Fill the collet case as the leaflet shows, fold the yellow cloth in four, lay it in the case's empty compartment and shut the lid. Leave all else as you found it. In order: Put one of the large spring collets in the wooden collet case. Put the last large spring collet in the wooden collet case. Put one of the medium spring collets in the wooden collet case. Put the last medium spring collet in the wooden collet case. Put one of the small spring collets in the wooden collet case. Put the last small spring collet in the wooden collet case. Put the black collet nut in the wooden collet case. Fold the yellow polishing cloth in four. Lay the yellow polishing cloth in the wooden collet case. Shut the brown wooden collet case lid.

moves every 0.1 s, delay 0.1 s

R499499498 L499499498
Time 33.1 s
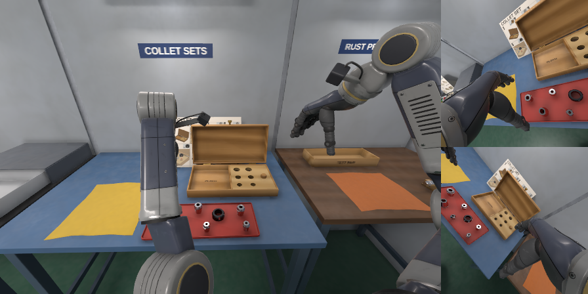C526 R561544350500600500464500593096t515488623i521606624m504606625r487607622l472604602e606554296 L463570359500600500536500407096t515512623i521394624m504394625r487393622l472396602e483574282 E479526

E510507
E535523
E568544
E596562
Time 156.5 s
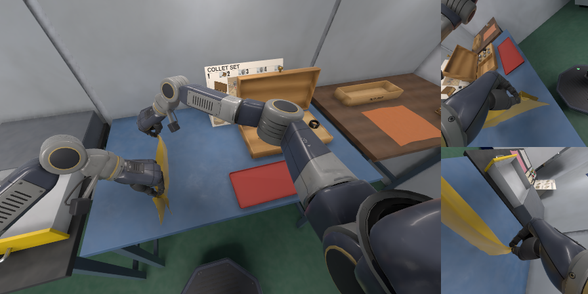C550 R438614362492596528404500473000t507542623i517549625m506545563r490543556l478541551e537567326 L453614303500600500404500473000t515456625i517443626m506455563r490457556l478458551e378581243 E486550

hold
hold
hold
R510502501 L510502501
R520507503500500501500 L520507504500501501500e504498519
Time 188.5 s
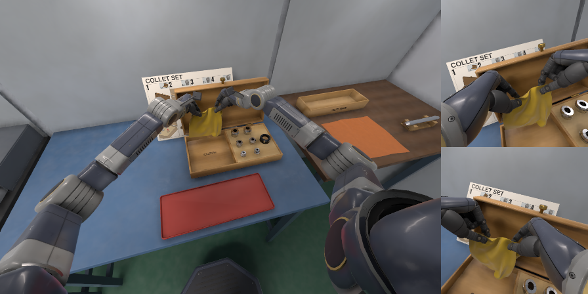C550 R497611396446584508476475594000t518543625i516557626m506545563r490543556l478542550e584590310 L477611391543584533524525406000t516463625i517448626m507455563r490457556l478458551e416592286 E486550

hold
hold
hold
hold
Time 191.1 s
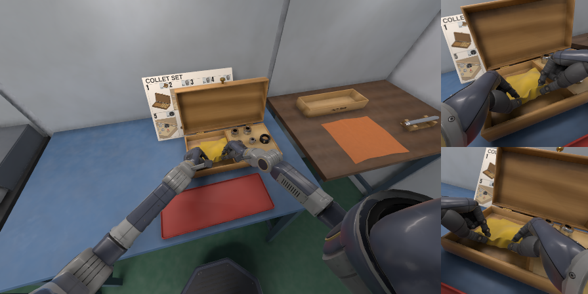C550 R505650362447584508476475594000t518543625i516557626m506545563r490543556l478542550e589617273 L485650357543584533524525406000t516463625i517448626m507455563r490457556l478458551e421622253 E486550

R501498499
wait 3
Rt498514495i502488496m500500501r500500501l500500501 Lt500484495i502514495m500500501r500500501l501501501
Rt498502498i501496498m500498504r500499502l500500503 Lt499495497i500503498m500501505r500501502l500500502
Rt497489499i499506499m500499506r500499505l501498507 Lt499506499i498490500m500499507r500502505l501503505
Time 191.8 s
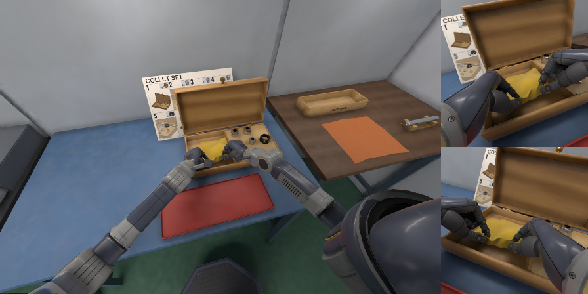C550 R505649362447584508476475594000t518543625i516557626m506545563r490543556l478542551e589617273 L485649357543584533524525406000t516463625i517448626m507455563r490457556l478458551e421622254 E486550

Rt497484499i499509500m500499506r500498505l501498504 Lt499509499i498485500m500501509r500502508l501504506
Rt498484499i499510500l500499503 Lt499510499i498484498m499501507l501502506
Rt499492500i499505501m500500502r500500502l500500502 Lt499506500i499492499m499500502r500501505
Rm500500502r500500502 Li500498500m500500501r500500502
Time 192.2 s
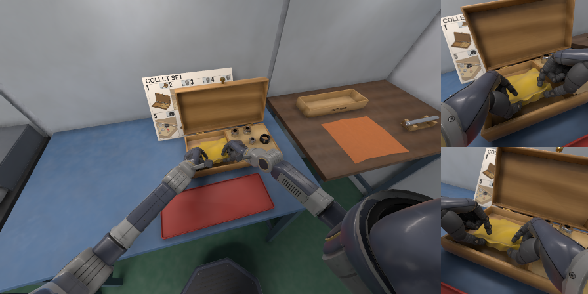C550 R505649362446584508476475594010t515529624i515565625m506544570r490541561l478540556e589617273 L485649357543584533524525406010t515471624i515435625m506456573r490459564l479462558e421622253 E486550

Rm500500502r500500502l501500502 Lr500500501
R500495498m500500502r500500502 L500495498i500501500
R500487496m500500502r500500502 L500486496
R502476495500501499500m500500502l500499501 L496476492
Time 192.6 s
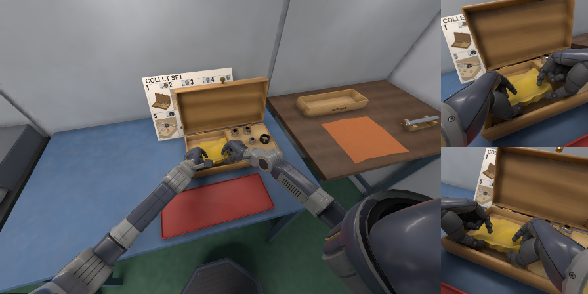C550 R505649361446584508476475594013t515527625i515567626m507543572r490541564l479540559e589617272 L485649357543584533524524406014t515473624i515433625m506456574r490460566l479461559e420622253 E486550

R504466495500501496500m500500502r500499501 L489468488499500502500
R506460497501501493500r500499501e508489516 L479468485497499504500e483492502
R509460502501502489500 L468475483495499505500e479490498
R512462506500503486500 L462480483494499506500e478490495
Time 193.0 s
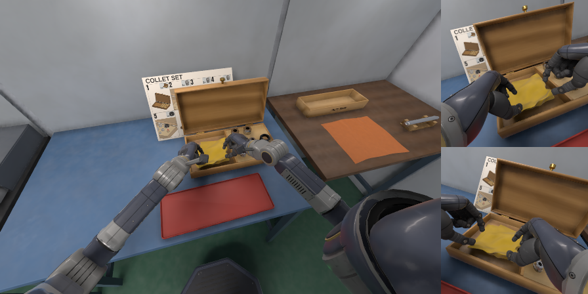C550 R507635360451587510476476594013t515527625i515567626m507543574r490540566l478539560e591615275 L480636352540586532524524406014t515473624i515433625m506456574r490460566l479461559e416621253 E486550

R512464507500502485500 L459481483494499507500
R509469505501502487500 L459482482493500508500
R507477503501502491500 L459482481493500508500
R504486502500501495500 L460482482494499507500e477485495
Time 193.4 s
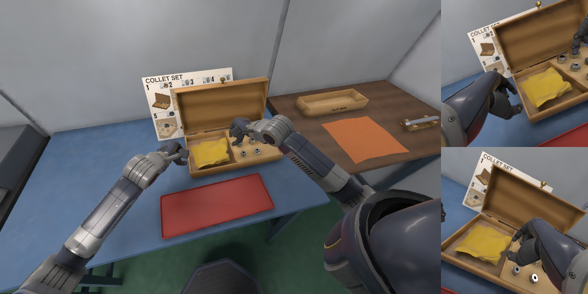C550 R513620363471595512475481595013t515527625i515567626m507543574r490540566l478539560e595605289 L463628344530592524523517404014t515473624i515433625m506456574r490460566l479461559e407617250 E486550

R502494500 L461483483494499507500e477484496
R500498499500500499500 L466485485495499506500e482486496
L475488489496499505500
R500500499 L485493493497500503500
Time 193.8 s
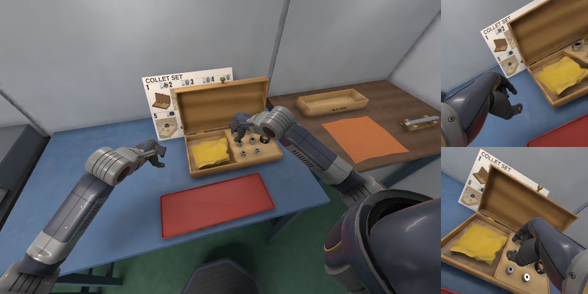C550 R514616364476596512475482595013t515527625i515567626m507543574r490540566l478539560e595601292 L446621337521596517523512403014t515473624i515433625m506456574r490460566l479461559e398611247 E486550

L494497496
hold
hold
hold
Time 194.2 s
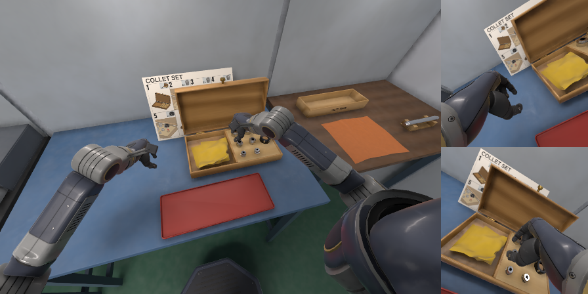C550 R514616364476596512475482595013t515527625i515567626m507543574r490540566l478539560e595601292 L442619335518597514523510403014t515473624i515433625m506456574r490460566l479461559e396609246 E486550

hold
Rt500499500i500501500m500500501
Rt500491502i500511502m499501512r500499505l501500501
Rt500477502i502525502m498510532r499501525l501498514
Rt500468499i502529499m496538546r497526550l499510538
Rt501471497i506525496m497559536r497557548l493542546
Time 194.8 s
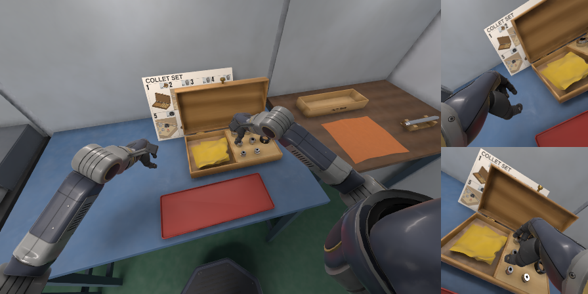C550 R514616364476596512475482595041t514511627i516586628m505548599r490538584l480536569e595601292 L442619335518597514523510403014t515473624i515433625m506456574r490460566l479461559e396609246 E486550

Rm500550516r499556527l492562527
Rm501524501r500536505l495549504
Rm501509499r500518498l499526493
Rt500499500r500510498l500510495
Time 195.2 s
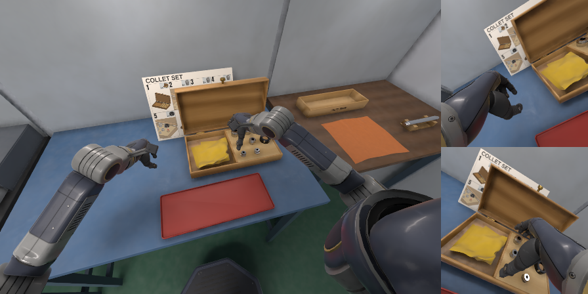C550 R514616364476596512475482595096t515489623i521604625m504603625r488599623l472597606e595601292 L442619335518597514523510403014t515473624i515433625m506456574r490460566l479461559e396609246 E486550

hold
Rr500502500l500502499
R500495502t500512501i500491501m500491500r500491500l500495503
R499488508500500498500i500488501m500488500r500487500l501492504
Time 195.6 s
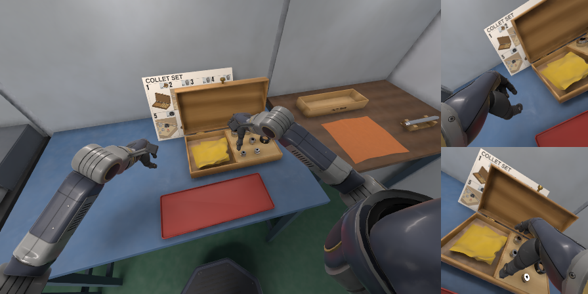C550 R514616364476596512475482595096t515488623i521604625m504606625r488607622l472604602e595601292 L442619335518597514523510403014t515473624i515433625m506456574r490460566l479461559e396609246 E486550

R498479515500501496500t500513501i500488500m500488500r500488500l501492504
R496470521501501496500t500512500i500490499m500488500r500488500l500492504e493471531
R495464526501501495500t500502500i500501500m500497500r500494500e491464534
R496461528500501494500t500509500i500497500m500498500r500494500l500493502
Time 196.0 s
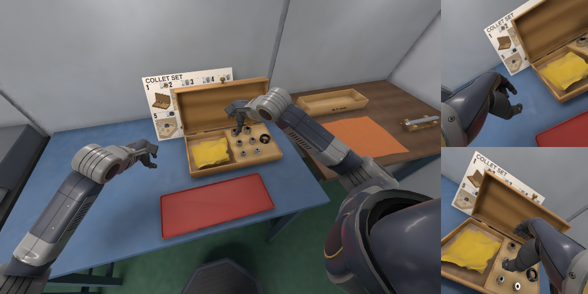C550 R513606372481597513475483595068t515506625i521588625m504589625r488589622l472593608e593593302 L442619335518597514523510403014t515473624i515433625m506456574r490460566l479461559e396609246 E486550

R495461528500501494500t500503500i500496500m500497500l500494501
R494463530501501495500t500504500i500496500m500495500r500496500
R493468534501501495500i500496500m500495500
R492474538501501496500t500507500i500496500m500499500e474470521
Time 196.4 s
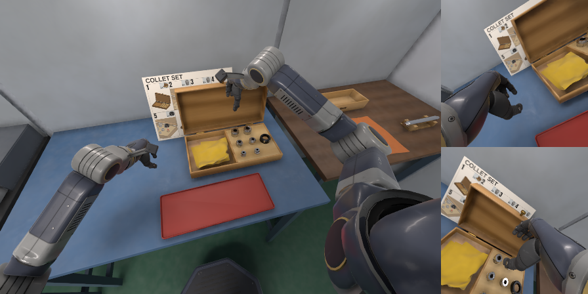C550 R511590386490599513475485596061t515510625i521586626m504586625r488585622l472586609e586577315 L442619335518597514523510403014t515473624i515433625m506456574r490460566l479461559e396609246 E486550

R491481541501501497500t501518498i500490499m500497499e472473518
R490488544501501498500t500504500i500498500m500498500e468478516
R489493545501500498500t499493500i500503500m500499500
R489496544501500498500
